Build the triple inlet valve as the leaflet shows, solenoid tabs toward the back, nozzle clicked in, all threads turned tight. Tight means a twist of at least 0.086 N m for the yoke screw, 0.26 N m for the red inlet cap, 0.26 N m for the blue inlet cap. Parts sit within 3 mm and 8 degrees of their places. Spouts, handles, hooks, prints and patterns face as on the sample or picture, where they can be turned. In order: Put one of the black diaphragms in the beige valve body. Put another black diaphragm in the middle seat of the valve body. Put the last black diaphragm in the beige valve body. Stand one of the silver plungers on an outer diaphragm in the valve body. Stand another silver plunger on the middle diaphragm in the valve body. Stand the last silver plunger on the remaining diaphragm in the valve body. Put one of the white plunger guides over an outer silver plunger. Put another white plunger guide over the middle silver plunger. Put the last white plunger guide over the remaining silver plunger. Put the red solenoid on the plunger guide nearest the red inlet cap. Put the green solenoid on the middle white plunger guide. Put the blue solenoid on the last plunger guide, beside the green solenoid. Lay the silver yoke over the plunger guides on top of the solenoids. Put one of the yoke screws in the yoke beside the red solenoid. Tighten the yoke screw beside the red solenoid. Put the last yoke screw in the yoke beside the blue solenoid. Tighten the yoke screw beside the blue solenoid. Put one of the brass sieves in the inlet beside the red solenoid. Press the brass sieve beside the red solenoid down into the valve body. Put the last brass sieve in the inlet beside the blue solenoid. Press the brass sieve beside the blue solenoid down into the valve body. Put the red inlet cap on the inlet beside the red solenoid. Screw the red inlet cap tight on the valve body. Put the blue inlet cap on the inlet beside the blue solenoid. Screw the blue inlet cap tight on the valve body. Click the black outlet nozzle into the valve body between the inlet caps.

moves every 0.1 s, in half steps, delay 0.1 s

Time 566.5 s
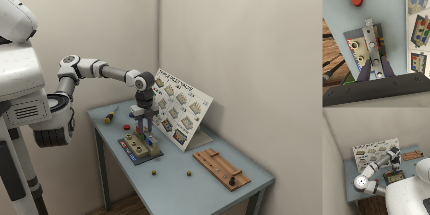C528 R482643463499600500586501551033e401583501

hold
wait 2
R500490500
R505480497
R521474488500502500500
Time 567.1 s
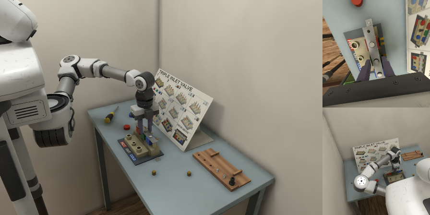C528 R483642463499600500586501551032e401583501

R542474473500506500500
R566478459500510500500
R582486450500512500500e603490492
R590492443500512500500e612496486
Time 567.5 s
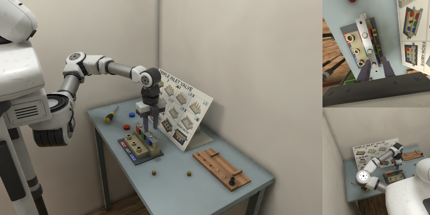C528 R491637458499600500588501548032e412579500

R592496442500512500500
R592498444500514498500
R592500444500514498500
R592502444500512498500
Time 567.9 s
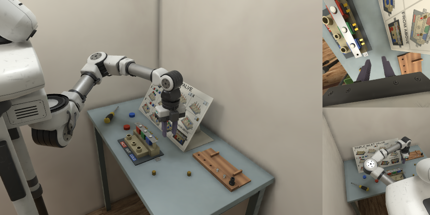C528 R510636446499600500592501539032e436578496

R592504442498512498500
R592508442498514500500
R592510444500514500500e591520446
R591516446500512498500e588524441
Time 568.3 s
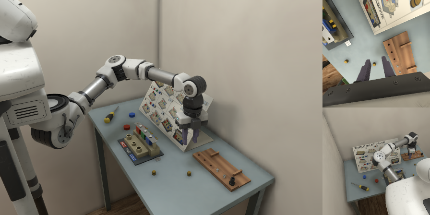C528 R532637433499600500596501529032e462580483

R589524447500512498500
R578536453500510498500
R562546463500508498500
R538550479500506498500
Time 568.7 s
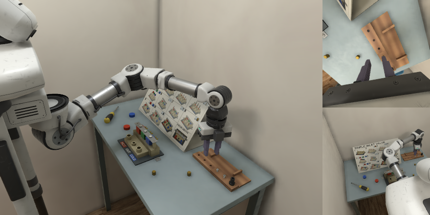C528 R548641423499600500598501522032e474584473

R518546491
R507536497
R502522500
R500510500
